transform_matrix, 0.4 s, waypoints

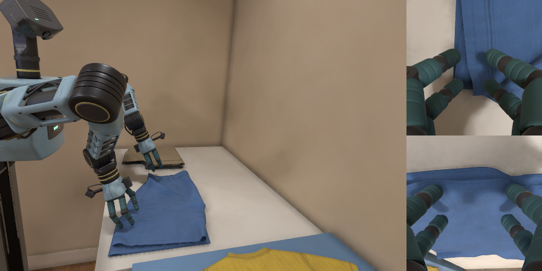R 345 -180 24, 38 -9 -92, 22 98 -1, 62, tips 19 -39 131, 19 39 131, -19 38 131, -19 -38 131. L 465 111 73, 42 -1 -91, -1 -100 0, 23, tips 19 18 131, 19 -21 131, -19 -20 131, -19 19 131. Base. Camera 345 -907 492, 30 92 -26, 96 -29 7
right matrix: -0.901 0.216 0.377 0.345 0.196 0.976 -0.090 -0.180 -0.388 -0.007 -0.922 0.024; gripper: 0.062; thumb: 0.019 -0.039 0.131; index: 0.019 0.039 0.131; middle: -0.019 0.038 0.131; ring: -0.019 -0.038 0.131
left matrix: 0.906 -0.009 0.423 0.465 -0.006 -1.000 -0.007 0.111 0.423 0.003 -0.906 0.073; gripper: 0.023; thumb: 0.019 0.018 0.131; index: 0.019 -0.021 0.131; middle: -0.019 -0.020 0.131; ring: -0.019 0.019 0.131
base: 0.000 0.000 0.000

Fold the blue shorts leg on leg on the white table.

right matrix: -0.903 0.212 0.374 0.342 0.193 0.977 -0.088 -0.182 -0.385 -0.007 -0.923 0.024; gripper: 0.060; index: 0.019 0.037 0.131; middle: -0.019 0.039 0.131; ring: -0.019 -0.039 0.131
left matrix: 0.902 -0.015 0.431 0.462 -0.009 -1.000 -0.015 0.103 0.431 0.009 -0.902 0.061; gripper: 0.010; thumb: 0.019 0.010 0.131; index: 0.019 -0.015 0.131; middle: -0.019 -0.012 0.131; ring: -0.019 0.010 0.131
